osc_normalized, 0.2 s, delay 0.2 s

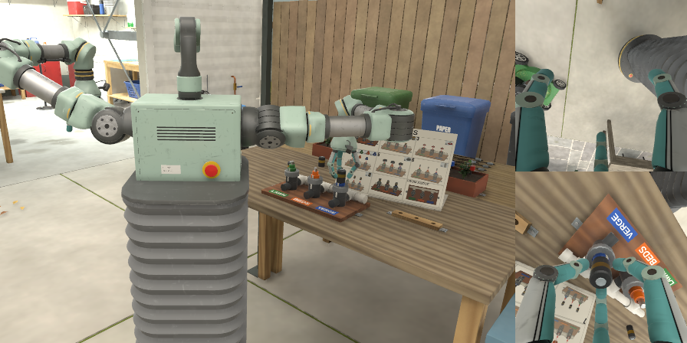R 335 -500 139, 0 0 -100, 51 86 0, 41, tips 0 -29 146, 25 14 146, -24 15 146. L 334 385 313, 0 0 -100, 0 -100 0, 142, tips 0 82 147, 71 -41 147, -71 -41 147. Base. Camera -1133 -149 644, 95 -3 -32, -3 -100 2

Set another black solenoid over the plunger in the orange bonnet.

[-0.004, 0.002, 0.140, -0.002, 0.000, 0.347, 0.30, 0.000, 0.000, 0.000, 0.000, 0.000, 0.000, 0.000, 0.000, 0.000, 0.000, 0.000, 0.000, 0.000, 0.000, 0.000, -1.00, 0.000, 0.000, 0.000, 0.000, 0.000, 0.000, 0.000, 0.000, 0.000, 0.000, 0.000, 0.000]
